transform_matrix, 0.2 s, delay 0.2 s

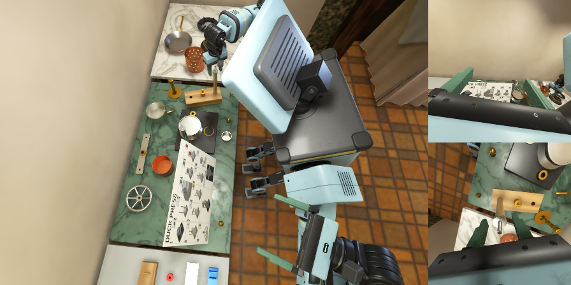R 331 -407 1003, -1 0 -100, 90 43 -1, 52. L 265 332 1329, 87 -47 -15, -46 -88 8, 110. Base. Camera 390 316 1801, -3 -37 -93, -100 8 0
right matrix: -0.429 0.903 -0.008 0.331 0.903 0.429 0.004 -0.407 0.007 -0.006 -1.000 1.003; gripper: 0.052
left matrix: 0.167 -0.464 0.870 0.265 0.001 -0.882 -0.471 0.332 0.986 0.080 -0.147 1.329; gripper: 0.110
base: 0.000 0.000 0.000

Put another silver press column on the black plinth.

right matrix: -0.429 0.903 -0.007 0.331 0.903 0.429 0.004 -0.407 0.007 -0.004 -1.000 0.978
